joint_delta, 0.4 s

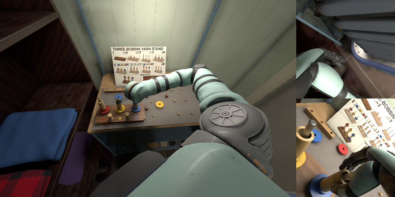R joints 56 59 -66 127 75 -120 145, 428 -212 956, 0 0 -100, 88 -48 0, 30, tips 13 18 104, 20 58 105, 6 61 105. L joints -16 14 -31 42 -37 3 38, 39 246 466, -25 13 -96, -85 44 28, 81, tips 13 10 103, 18 -89 104, 3 -90 105. Torso joints 311. Base. Head -36 48. Camera 86 -46 1436, 50 -39 -77, -58 -81 3

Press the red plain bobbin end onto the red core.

R537526527509567486489540t500480500i500522500m500520500 Lt500500500 B500500500
